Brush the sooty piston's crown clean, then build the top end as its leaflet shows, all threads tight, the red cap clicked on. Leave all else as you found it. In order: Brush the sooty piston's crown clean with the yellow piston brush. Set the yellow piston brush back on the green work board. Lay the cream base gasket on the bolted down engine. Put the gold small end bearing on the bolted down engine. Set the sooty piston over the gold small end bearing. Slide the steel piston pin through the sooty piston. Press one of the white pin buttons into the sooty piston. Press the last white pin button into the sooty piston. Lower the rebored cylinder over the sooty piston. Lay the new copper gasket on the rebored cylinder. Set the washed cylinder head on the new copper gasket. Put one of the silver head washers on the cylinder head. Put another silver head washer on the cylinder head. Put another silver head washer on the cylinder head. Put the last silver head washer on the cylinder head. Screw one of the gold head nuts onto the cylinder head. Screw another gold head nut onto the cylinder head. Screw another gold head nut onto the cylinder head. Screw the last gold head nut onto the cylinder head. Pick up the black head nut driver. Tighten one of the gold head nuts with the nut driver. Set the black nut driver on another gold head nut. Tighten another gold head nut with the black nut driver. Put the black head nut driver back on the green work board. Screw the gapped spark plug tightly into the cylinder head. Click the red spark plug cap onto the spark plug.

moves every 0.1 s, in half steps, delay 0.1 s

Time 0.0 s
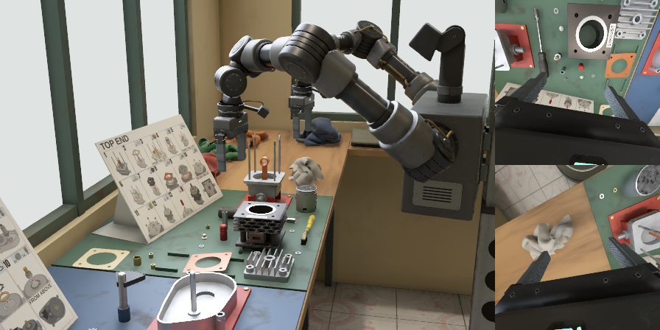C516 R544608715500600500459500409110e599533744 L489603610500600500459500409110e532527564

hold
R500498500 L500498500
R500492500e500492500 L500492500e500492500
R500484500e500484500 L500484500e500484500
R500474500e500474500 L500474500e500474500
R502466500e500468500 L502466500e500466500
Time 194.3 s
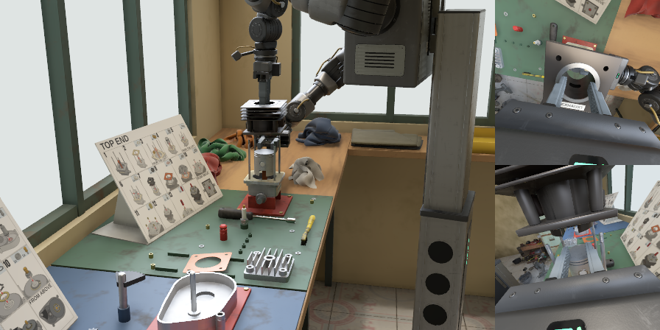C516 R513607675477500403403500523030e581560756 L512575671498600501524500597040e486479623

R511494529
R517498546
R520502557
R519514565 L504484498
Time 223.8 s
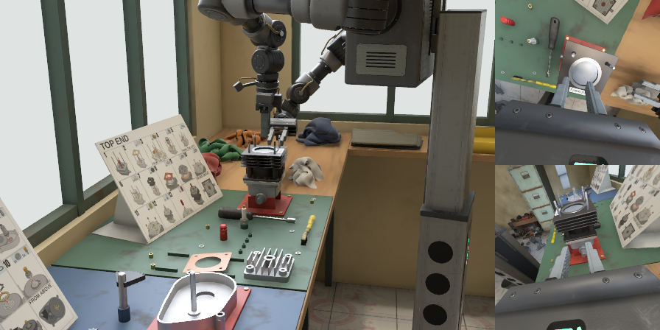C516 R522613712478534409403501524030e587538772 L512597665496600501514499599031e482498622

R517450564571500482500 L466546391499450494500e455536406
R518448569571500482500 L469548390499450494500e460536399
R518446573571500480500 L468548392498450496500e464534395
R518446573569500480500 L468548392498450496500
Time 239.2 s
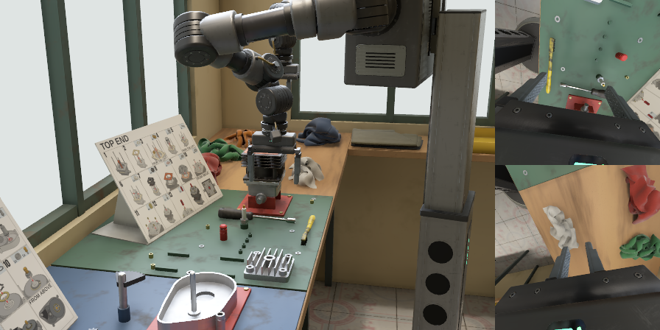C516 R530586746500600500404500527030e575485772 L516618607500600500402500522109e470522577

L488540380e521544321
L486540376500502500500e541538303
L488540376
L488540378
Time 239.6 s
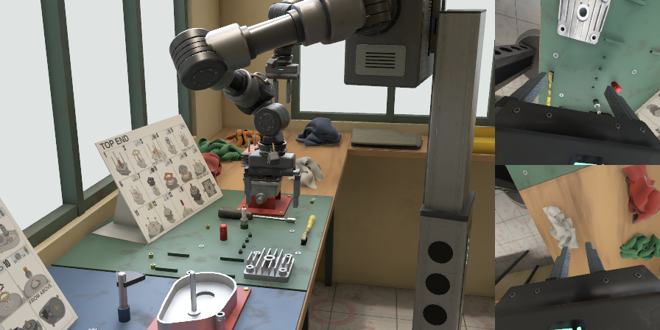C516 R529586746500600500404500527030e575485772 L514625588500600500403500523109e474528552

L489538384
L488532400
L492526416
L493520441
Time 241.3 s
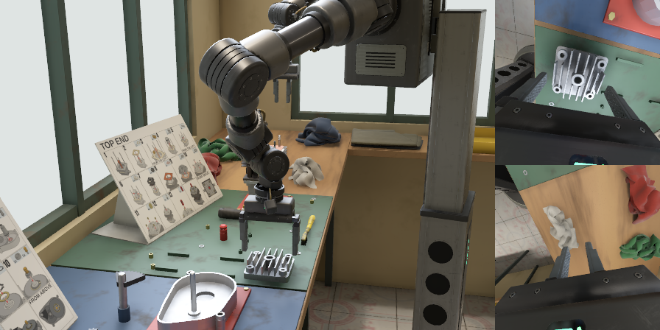C516 R529586746500600500404500527030e575485772 L512644560501600500403501523109e493532515

L500526500
L500514500
hold
L500500500
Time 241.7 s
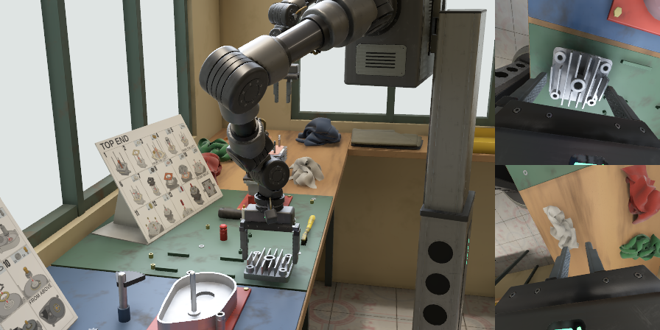C516 R530586746500600500404500527030e575485772 L512647560501600500403501523109e493534516

L500500500500500500486
hold
hold
hold
hold
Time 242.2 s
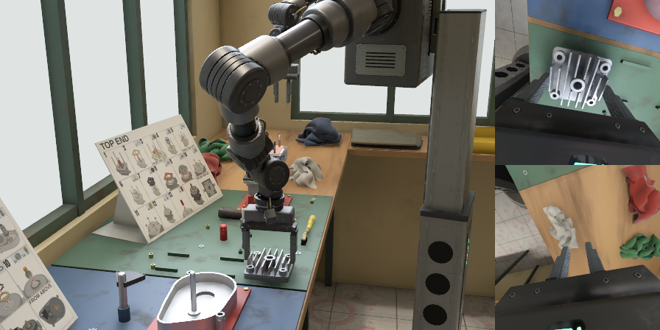C516 R530586746500600500404500527030e575485772 L512648560501600500403501523099e493534516

hold
L502492500500500500496
L502480502500502500500
L498464516500510500500
L494452536502522500500
L493442562500536500500
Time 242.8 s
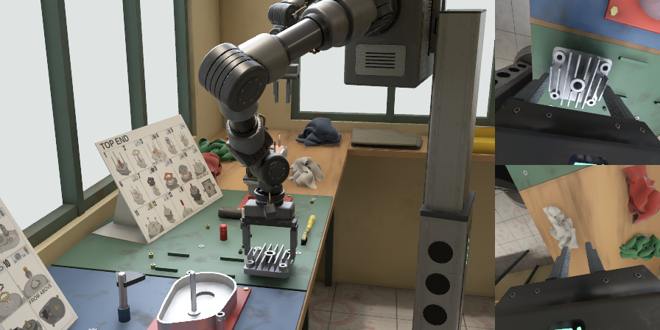C516 R529586746500600500404500527030e575485772 L511644562501600500404501527099e493533516

L491430579500548500500
L489424591500556502500e435478593
L487422593500558502500e434472603
L489424595500560500500e436466617
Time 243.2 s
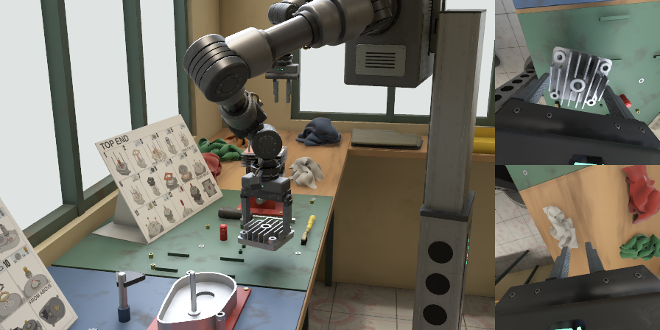C516 R529586746500600500404500527030e575485772 L510631576500600500416500555099e485530526

L489422595500560500500e443458622
L491422596500560500500e450450621
L489422593500558500500e462444618
L489424595500558500500e469440611
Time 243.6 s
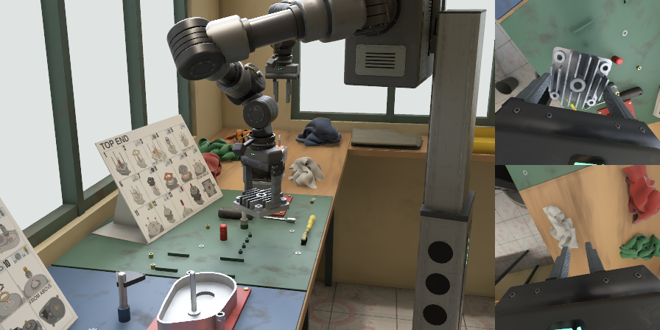C516 R529586746500600500404500527030e575485772 L507617593500600500443500582099e473523548

L489424595502560500500e479432606
L489424595502558500500
L489424593500558500500
L489424591500556500500
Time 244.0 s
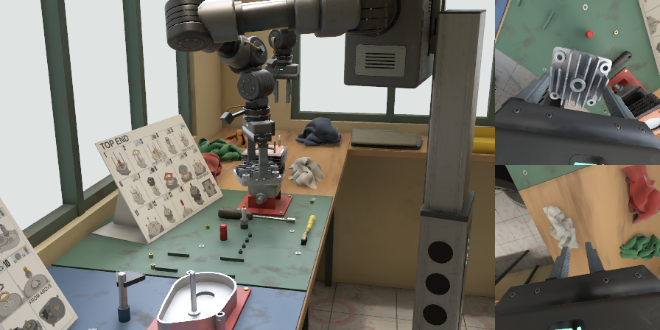C516 R529586746500600500404500527030e575485772 L505603611501600500479500598099e469511568

L492428588502554502500
L491436575502548502500e510426568
L493448562502540500500e514428556
L495464542500528500500e511448540
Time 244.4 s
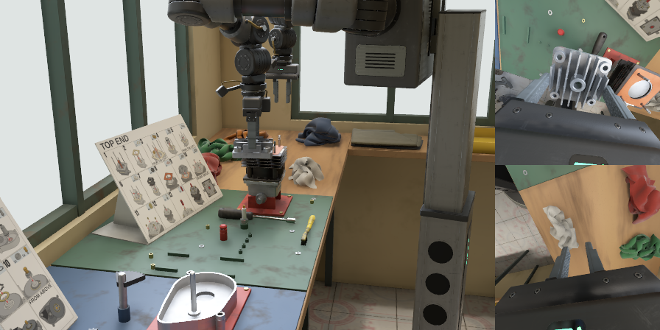C516 R529586746500600500404500527030e575485772 L503591627500600500513500599099e469498583

L497476526500516500500e506474519
L499486512502508500500e503490506
L500492504e502494500
Le500496498
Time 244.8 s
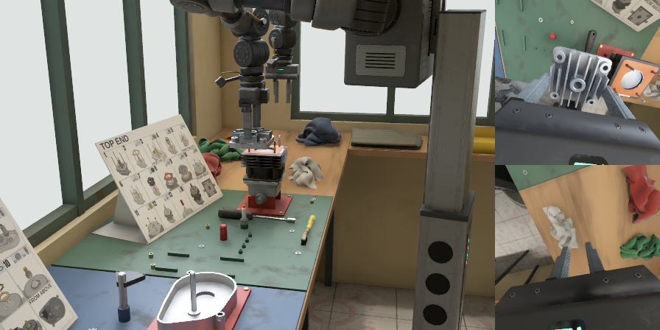C516 R530586746500600500404500527030e575485772 L503587631500600500524500597099e470491588

hold
hold
L503498508
L506498519
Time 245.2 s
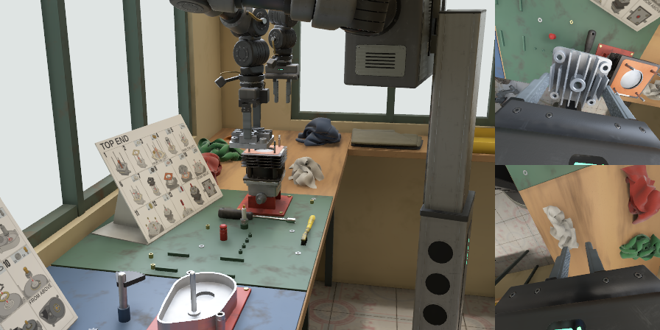C516 R529586746500600500404500527030e575485772 L503587631500600501524499597099e470491588

L510498537
L516498556
L519500575
L524500587
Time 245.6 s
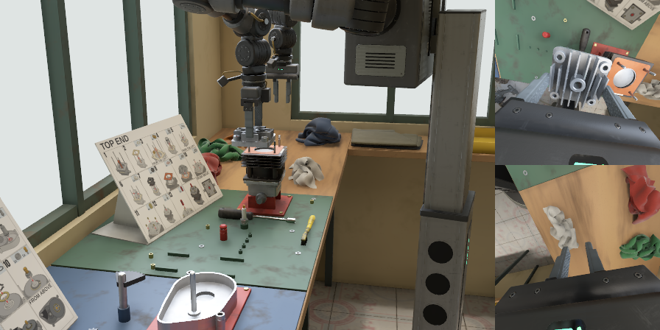C516 R529586746500600500404500527030e575485772 L505588641500600500524500597099e472492597

L523500593498498502500e531502592
L523500593e536502591
L523500593e538500585
L524500589e538504575
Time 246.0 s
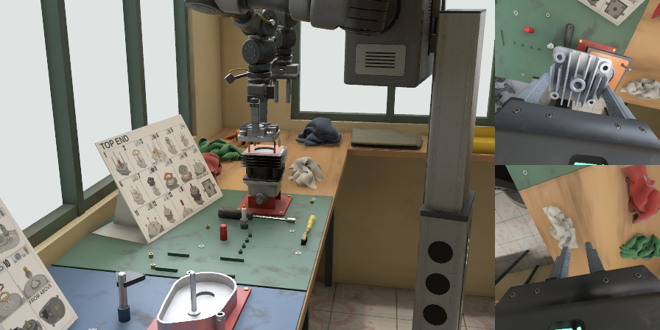C516 R529586746500600500404500527030e575485772 L508589656500600499523501597099e477493610

L521500577e537504565
L517502562e532504552
L510508535
L504510517
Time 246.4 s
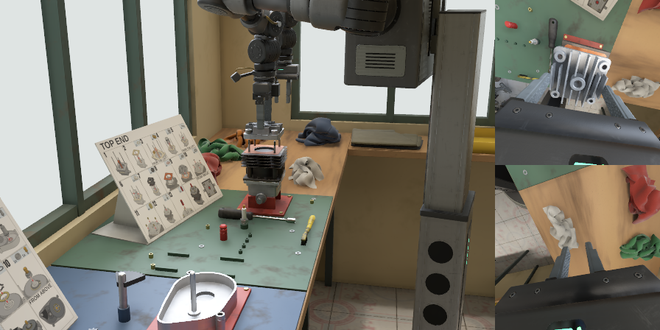C516 R530586746500600500404500527030e575485772 L512590671500600499523501597099e484494623

hold
hold
L500496498
hold
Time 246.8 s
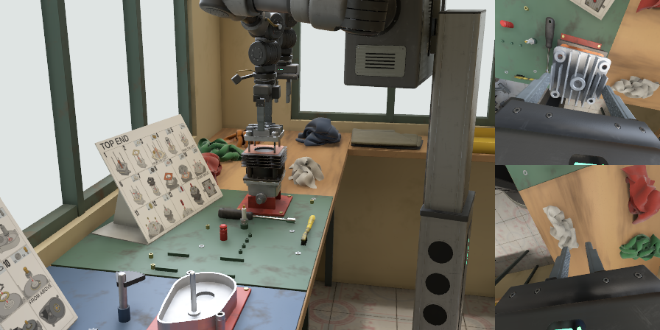C516 R529586746500600500404500527030e575485772 L512591672500600499523501597099e485495625

hold
L500498500
L500502500
L500504498
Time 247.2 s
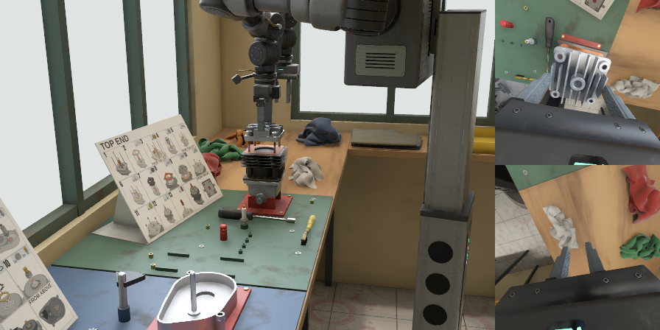C516 R530586746500600500404500527030e575485772 L512592672500600499523501597099e485496625

L502506498
L502506498
L502506500
L500506500
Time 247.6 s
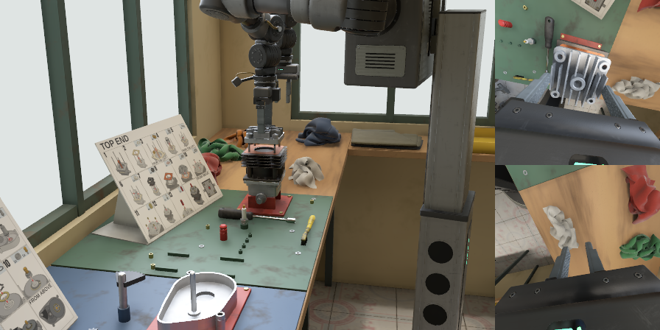C516 R529586746500600500404500527030e575485772 L512594672500600499523501597099e485497626

L500504500
L500502498
hold
hold
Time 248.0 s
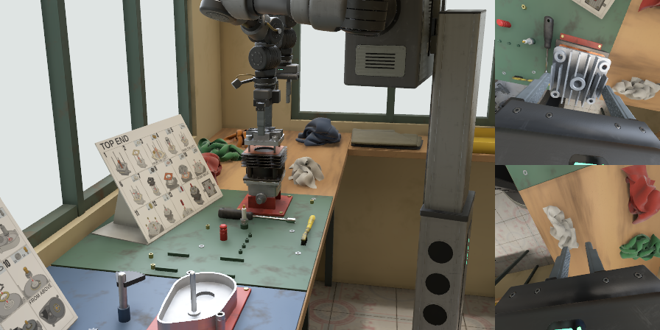C516 R529586746500600500404500527030e575485772 L512595672500600499523501597099e485498626

hold
L500502500
L500508500
L500518498
L500522498
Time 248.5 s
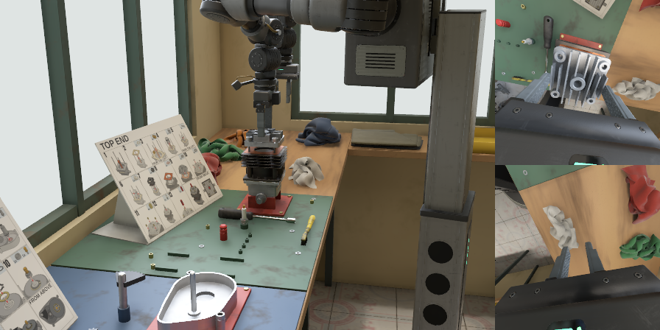C516 R529586746500600500404500527030e575485772 L512597672500600499523501597099e485500626

L502520498
L502514500
L502506500
hold
